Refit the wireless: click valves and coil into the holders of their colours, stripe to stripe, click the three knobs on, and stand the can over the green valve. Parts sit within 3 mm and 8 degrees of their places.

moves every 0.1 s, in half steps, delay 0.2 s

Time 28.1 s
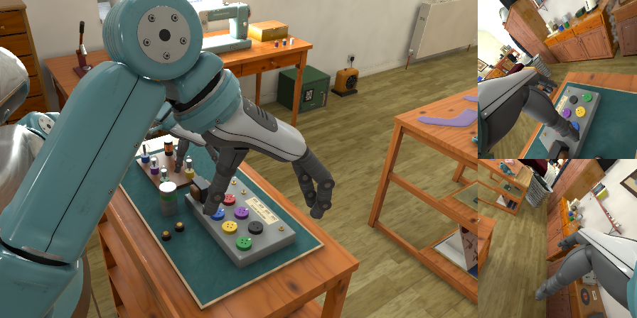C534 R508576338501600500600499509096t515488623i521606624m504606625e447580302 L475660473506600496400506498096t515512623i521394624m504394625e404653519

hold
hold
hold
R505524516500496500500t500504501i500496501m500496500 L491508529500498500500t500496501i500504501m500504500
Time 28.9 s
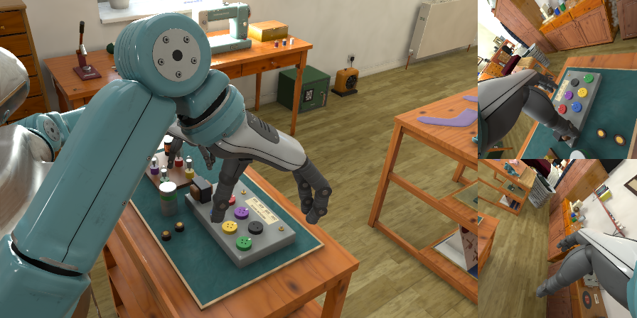C534 R509583342500600499599500512090t515494624i521598626m504600625e448583300 L469665484500600500400500496089t515506624i521402626m504400625e396651522

R511586553501488502500t500512500i500489500m500488500 L468532595500494500500t500488500i500511500m500512500
R510588555500488500500t500513500i500489500m500488500 L467532601501494502500t500487500i500512500m500512500
R511588556500488500500t500512500i500489500m500488500 L467534601501492502500t500488500i500511500m500512500
R511588556501488502500t500511500i500488500m500488500 L467534598503492500500t500494500i500503500m500501500
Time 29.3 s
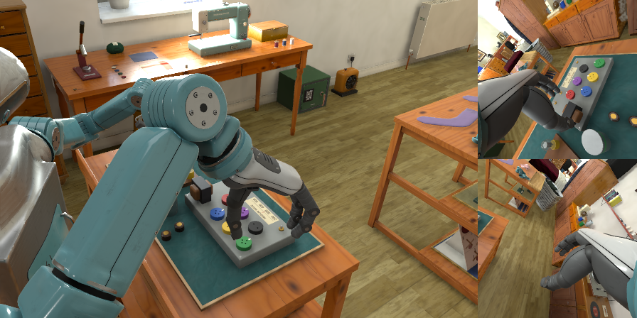C534 R511603355500600499598500522058t515510624i521583626m504583625e454594298 L462672506500600499400500491057t515490624i521418626m504417625e379664517

R511588556501488502500t500509500i500495500m500495500 L467532598503494500500t500502500i500501500m500501500
R513588555502488499500t500502500i500495500m500495500 L468532599500494500500t500499500i500502500m500503500
R511588556502486499500t500503500m500497500 L468532599500492500500t500492499i500507499m500505499
R511588556500486500500t500503499i500495499 L467532598501492502500t499500500i500501500m500501500
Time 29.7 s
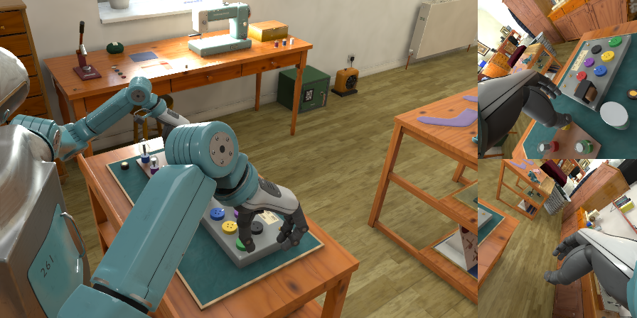C534 R514622367500600500595500530037t515521624i521573626m504574625e459602300 L455679528500600499401500486048t515485624i521422626m504421625e372669513

R511588556500488500500t500499500i500499500m500499500 L467532598503494500500t500499500i500501500m500501500
R513590555500488500500t500503499i500497499m500498499 L467532598502494499500t500501500
R511588556500488500500t501512498i500492499m500496499 L467532598500494500500t500499500
R511588556500488500500t500499500i500501500m500499500 L467532598501494502500m500501500
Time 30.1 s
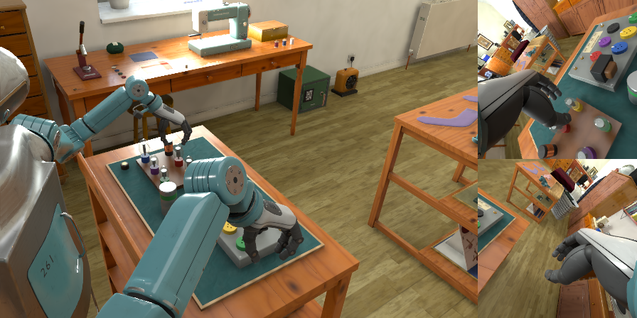C534 R516642379500600500592500540033t515522624i521570625m504571625e464611305 L448686549501600499402500481042t515482624i521425625m504424625e370669512

R511588556502488499500t500498501m500501501 L468532599503492500500
R511590553502488499500i500505501 L469534597503492500500
R511588553502488499500 L470534596503494500500
R511588556500488500500 L474540580501494502500
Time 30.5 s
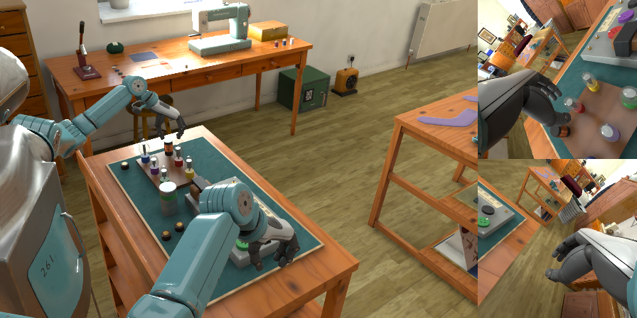C534 R519658390500600500588500547030t515524624i521569625m504569625e467618311 L442692568500600499403500477041t515481624i521426625m504425625e372666515

R511588556500488500500 L482546557500494500500
R511588556500486500500 L491536531
R511588553502486499500
R511588553502488499500 L501502502503500500500
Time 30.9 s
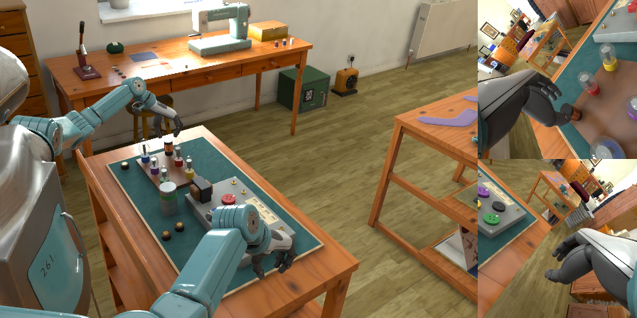C534 R522680403499600499583501556032t515523625i521570626m504570626e470630324 L437702584500600499404500473041t515481624i521426625m504425625e378660519

R510588555502488499500
R509580550499490498500
R509568543499492498500
R506544525502494499500
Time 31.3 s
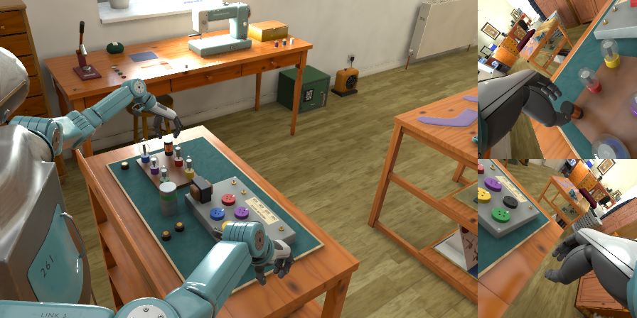C534 R524699415499600499577501563032t515523625i521570626m504570626e469640337 L437702584500600500404500473041t515481624i521426625m504425625e378660519

R501518509
hold
hold
L500510500
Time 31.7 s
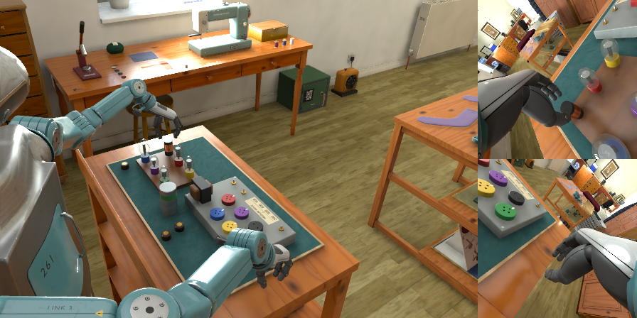C534 R524704418500600500576500565032t515523625i521570626m504570626e467644342 L437702584500600500404500473041t515481624i521426625m504425625e378660519

L498522501
L498530501
L500532500
L500526500
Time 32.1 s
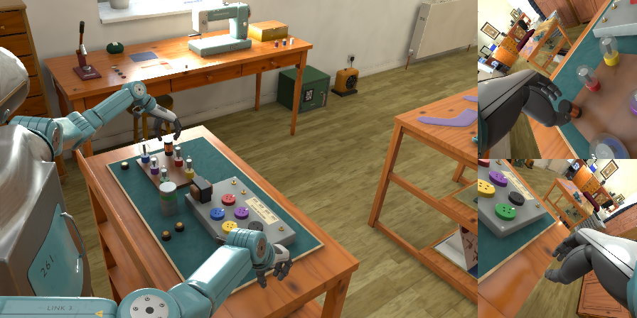C534 R524704418500600500576500565032t515523625i521570626m504570626e467644342 L437706584500600500404500473041t515481624i521426625m504425625e379662518

L500518500
hold
hold
hold
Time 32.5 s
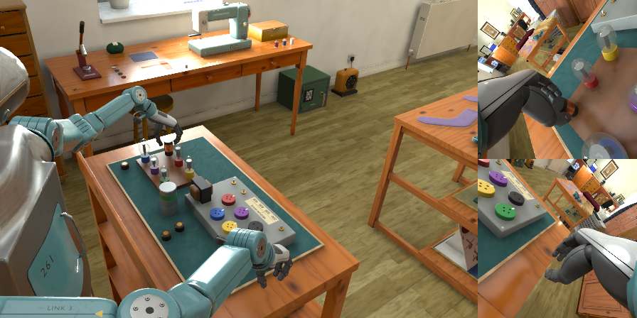C534 R525704418500600500576500565032t515523625i521570626m504570626e467644342 L437710584500600500404500473041t515481624i521426625m504425625e380663517

Lt500495500i500506500m500505500
L500502500t500489500i500511500m500511500
Lt500488500i500512500m500512500
Lt500489500i500506500m500510500
Lt500497499i500503499m500500499
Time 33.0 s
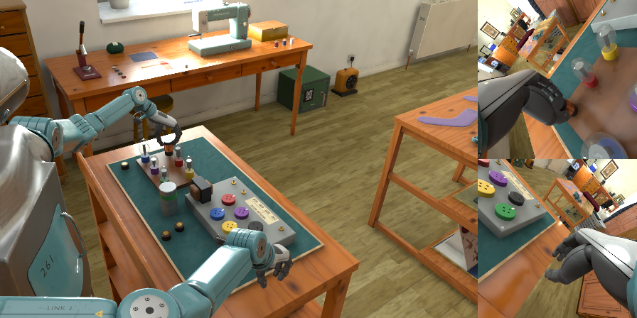C534 R525704418500600500576500565032t515523625i521570626m504570626e467644342 L437710584500600500404500473027t515475625i521433626m504433626e380663517

Lt501489497i500507497m500502498
Lt502482494i499512496m500504497
Lt502480494i499513496m500506498
L500482500t502480494i499514496m500507498
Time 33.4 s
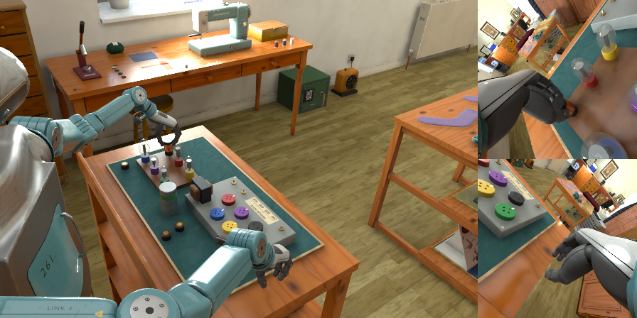C534 R525704418500600500576500565032t515523625i521570626m504570626e467644342 L437710584500600500404500473025t515474624i521434625m504434625e380663517

L500450500i499515496
L504418495
R500500500 L509400486
L522400472
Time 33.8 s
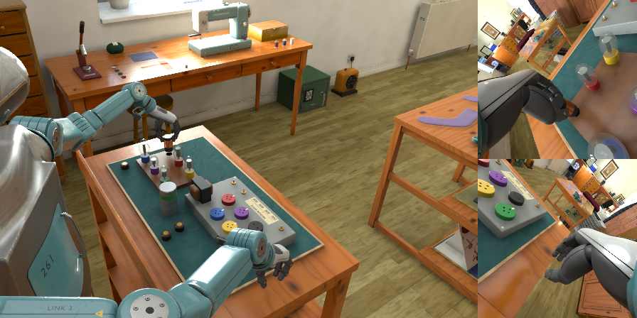C534 R525704418500600500576500565032t515523625i521570626m504570626e467644342 L437700583500600500404500473024t515474624i521434626m504434625e378661519

L536412454
L549432438
L558456423
L564476414e500508497
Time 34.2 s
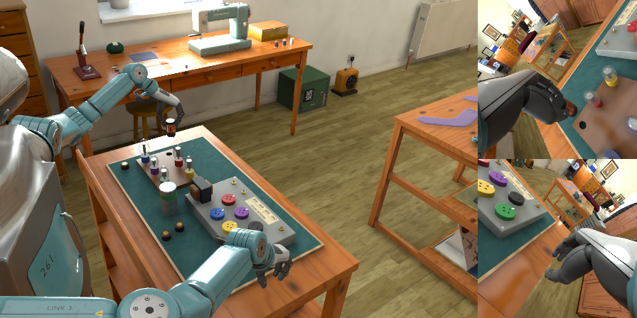C534 R525704418500600500576500565032t515523625i521570626m504570626e467644342 L442683576500600501404500473024t515474624i521434626m504434625e377658520

L567488412
L567494412
L567496412
L567496412
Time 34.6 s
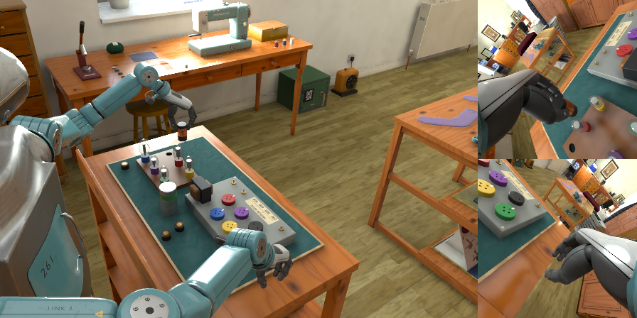C534 R525704418500600500576500565032t515523625i521570626m504570626e467644342 L458678555500600501404500473024t515474624i521434626m504434625e378660519

L567496412
L567494412
L567494412
L567496412
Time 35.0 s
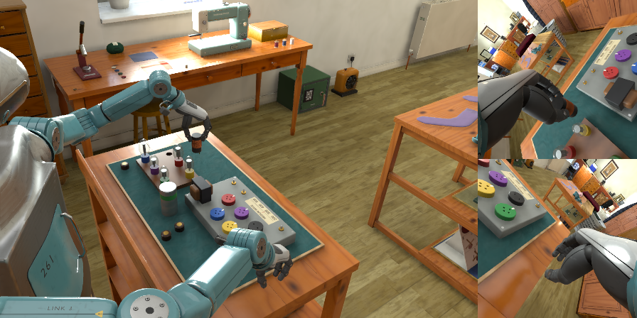C534 R525704418500600500576500565032t515523625i521570626m504570626e467644342 L470677538500600501404500473024t515474624i521434626m504434625e382658520

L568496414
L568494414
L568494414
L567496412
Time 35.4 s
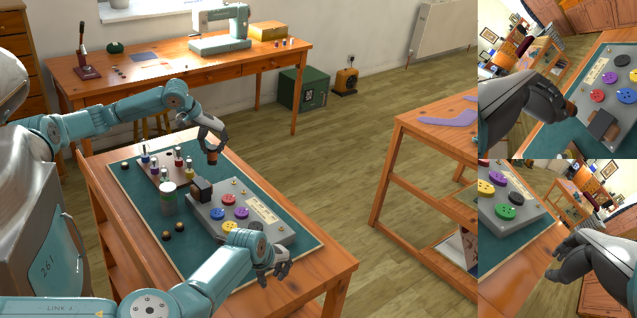C534 R525704418500600500576500565032t515523625i521570626m504570626e467644342 L486676517500600501404500473024t515474624i521434626m504434625e396655520

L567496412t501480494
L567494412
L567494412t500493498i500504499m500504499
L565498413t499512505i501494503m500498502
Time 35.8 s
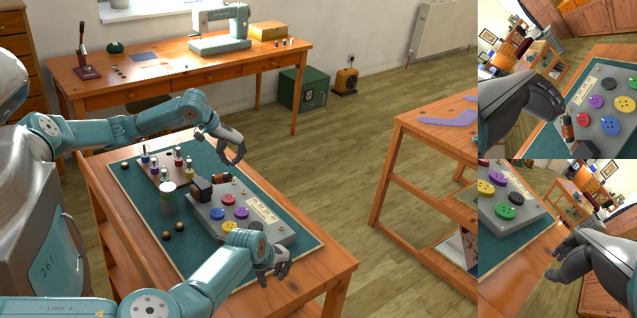C534 R525704418500600500576500565032t515523625i521570626m504570626e467644342 L499675500500600500404500473000t516458620i520446622m504440623e411659514

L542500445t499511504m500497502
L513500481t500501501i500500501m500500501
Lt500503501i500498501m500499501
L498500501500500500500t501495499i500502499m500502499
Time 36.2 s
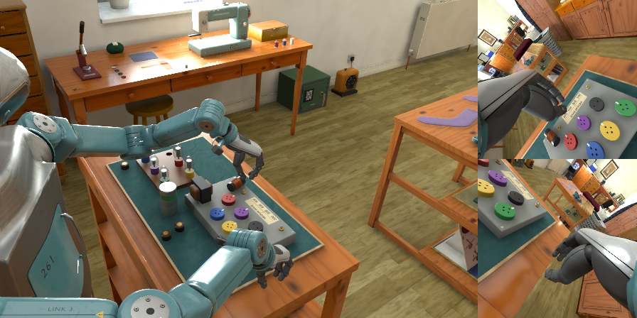C534 R525704418500600500576500565032t515523625i521570626m504570626e467644342 L510675485500600500404500473010t515466623i521442625m504439625e427661503

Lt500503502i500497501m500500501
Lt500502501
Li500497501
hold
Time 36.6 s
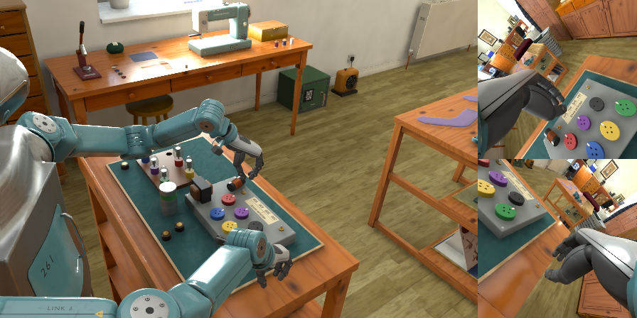C534 R525704418500600500576500565032t515523625i521570626m504570626e467644342 L510675485500600501404500472008t516464624i521442625m504440625e427661503

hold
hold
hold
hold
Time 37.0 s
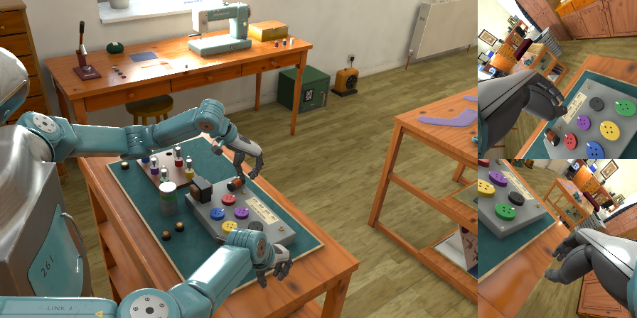C534 R525704418500600500576500565032t515523625i521570626m504570626e467644342 L510675486500600500404500473011t515466624i521440626m504439626e427661503

hold
L497498510496484498500t500504500i500496500m500496500
L492498520490468497500t500510500i500491500m500491500
L487508529486454495500t500514500i500486500m500486500
L483520535486442491500
L481524538486438488500
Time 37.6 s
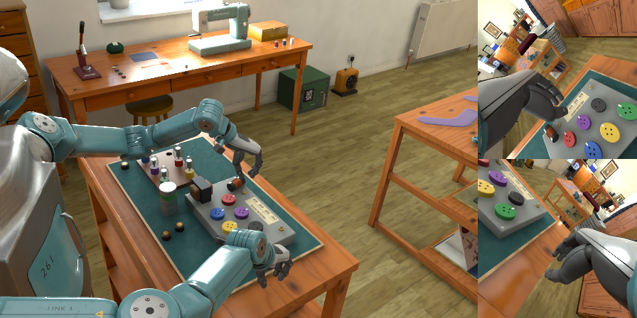C534 R525704418500600500576500565032t515523625i521570626m504570626e467644342 L509674487501600497408500462018t515470624i521436625m504436626e426662503

L483524537486438488500
L481526536489438488500
L481526536491438487500
L483526535494436485500
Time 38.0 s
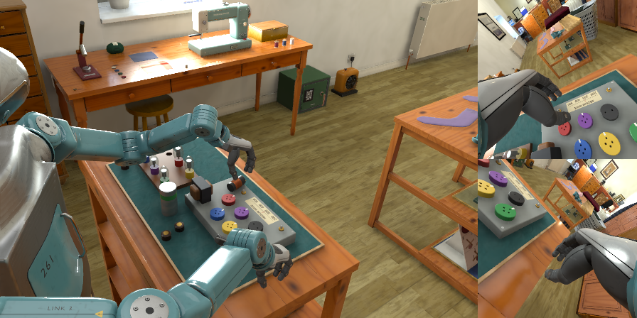C534 R525704418500600500576500565032t515523625i521570626m504570626e467644342 L505680496514598488438500422040t515480624i521425626m504425626e421668502

L482526533495436484500
L481528531497438482500
L482528533497438482500e497520482
L483528532500438483500
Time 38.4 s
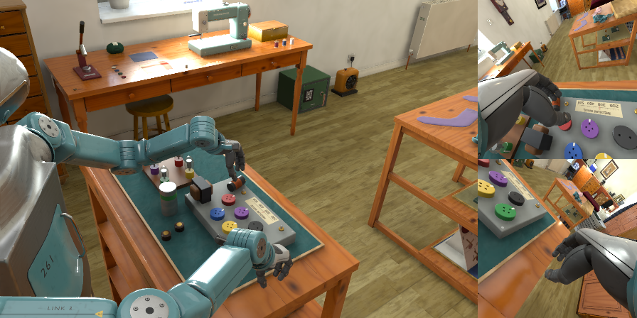C534 R525704418500600500576500565032t515523625i521570626m504570626e467644342 L502685504530595494480500402040t515481624i521425626m504425626e419674498

L484528529503438483500
L484528529505438484500
L486530528507438485500
L487532527508436484500
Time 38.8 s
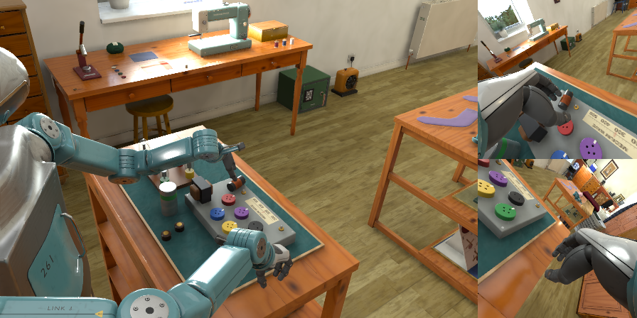C534 R525704418500600500576500565032t515523625i521570626m504570626e467644342 L499691511542590511526500404040t515481624i521425626m504425626e420678493

L489532523509438486500e529516447
L493534515510450490500e527514446
L496534505510464493500e523508454
L498520501506480495500e513504473
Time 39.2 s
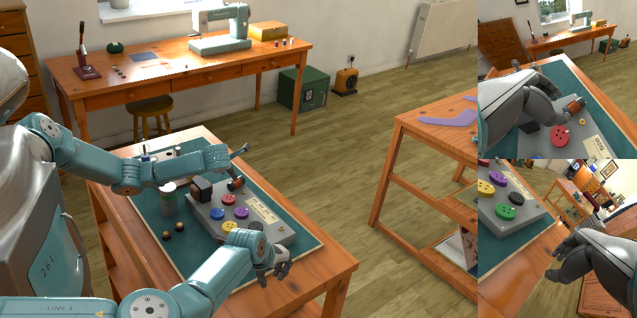C534 R525704418500600500576500565032t515523625i521570626m504570626e467644342 L496698518541584535566499425040t515481624i521425626m504425626e426682482

hold
hold
hold
L505510504
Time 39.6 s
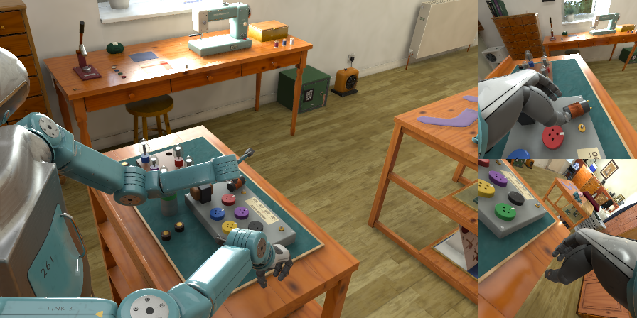C534 R524704418500600500576500565032t515523625i521570626m504570626e467644342 L496701518538582543575500434040t515481624i521425626m504425626e427682479

L507522507
L509526509499498498500
L509526509
L509524509500500500500
